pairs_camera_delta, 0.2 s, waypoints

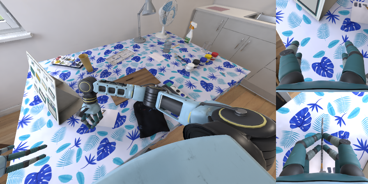R -242 172 497, -8 93 35, -99 -11 9, 0, tips 19 -7 130, 19 9 130, -19 9 131, -19 -8 131. L -455 244 372, -1 13 99, 100 -1 1, 112, tips 19 66 131, 19 -66 131, -19 -66 131, -19 66 131. Base. Head -26 52. Camera 566, 0 -61 -79

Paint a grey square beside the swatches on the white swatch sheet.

R: position x=-2 y=-3 z=-3 rotation rx=+0.0 ry=+0.0 rz=+0.1 thumb thumb_x=+0 thumb_y=+12 thumb_z=-6 index index_x=+1 index_y=-18 index_z=-9 middle middle_x=+1 middle_y=-17 middle_z=-8 ring ring_x=+1 ring_y=+17 ring_z=-8 | L: position x=+0 y=+0 z=+0 rotation rx=+0.0 ry=-0.1 rz=+0.1 | base forward=+0 left=+0 turn_left=+0.0
